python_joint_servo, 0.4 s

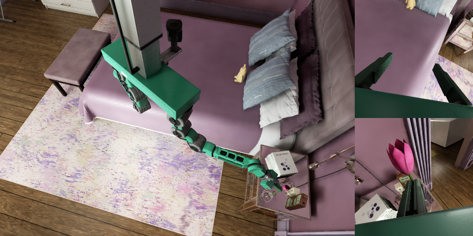R joints 73 5 30 69 2 -46 -157, 182 -942 323, 15 -89 -43, -99 -16 0, 4. L joints 78 -59 48 105 117 -152 139, 205 352 249, 64 -52 -57, -65 -76 -3, 104. Torso joints 230. Base. Camera -442 -641 1648, 36 34 -87, 70 -72 0
right.servo_j([1.281, 0.085, 0.521, 1.201, 0.030, -0.798, -2.739])
right.gripper.move(0.004)
left.servo_j([1.362, -1.030, 0.842, 1.832, 2.045, -2.661, 2.422])
left.gripper.move(0.104)
torso.move(0.230)
base.move(0.000, 0.000, 0.000)

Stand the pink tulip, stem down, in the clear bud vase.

right.servo_j([1.280, 0.091, 0.485, 1.169, -0.005, -0.725, -2.740])
right.gripper.move(0.005)
